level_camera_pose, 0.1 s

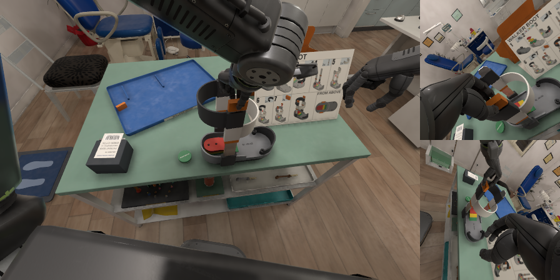R 314 238 264, 9 99 -4, -80 10 59, 23, tips 12 21 104, 20 57 105, 5 57 105, -8 34 56, -18 32 50. L 67 274 311, 1 100 3, 22 2 -97, 8, tips 12 -28 105, 20 -49 106, 5 -50 105, -9 -36 47, -18 -35 42. Base. Head 8 54. Camera 606, 0 81 59, 100 0 0
R578559316509599496420510559023t500500500i500500500m500500500r500500500l500500500 L517568328501600503522502403008t500500500i500500500m500500500r500500500l500500500 B500500500 E500500

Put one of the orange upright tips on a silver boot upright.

Ri500500499 L516569328501600503522502403000t502489496i500506498m500504498
